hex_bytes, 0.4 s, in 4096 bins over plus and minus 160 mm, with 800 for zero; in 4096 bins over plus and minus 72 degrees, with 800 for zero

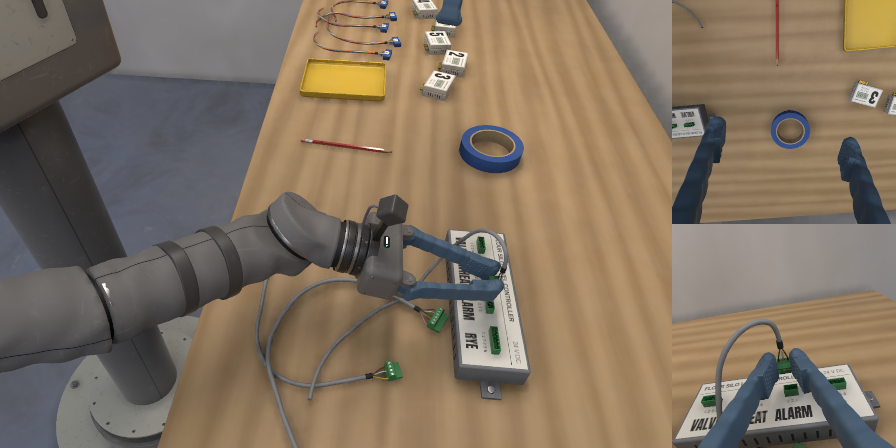R 195 501 387, 97 24 -8, -8 0 -100, 14. L 184 305 755, 0 100 0, 34 0 94, 124. Camera 1443, 1 72 69, 100 -1 0

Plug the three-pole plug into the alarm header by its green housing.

7C280780B800800800FFE800800800800800800000
